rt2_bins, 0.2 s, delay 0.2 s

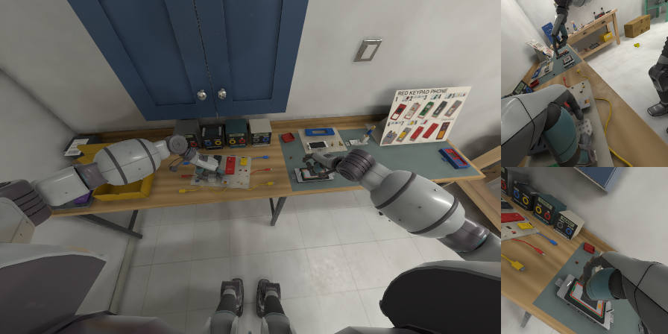R 532 -279 97, -1 0 -100, 98 18 -1, 0, tips 44 96 117, 40 136 149, 7 50 80. L 536 214 15, -9 -1 -100, -12 99 0, 19, tips 24 -31 133, 25 -85 135, 8 -55 86. Base. Head 2 56. Camera 110 2 759, 56 2 -83, 3 -100 0

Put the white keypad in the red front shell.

0 128 128 128 128 128 128 254 128 128 128 128 128 128 128 128 128 128 124 142 128 128 128 221 128 128 128 128 128 128 128 128 128 128 128 128 128 128
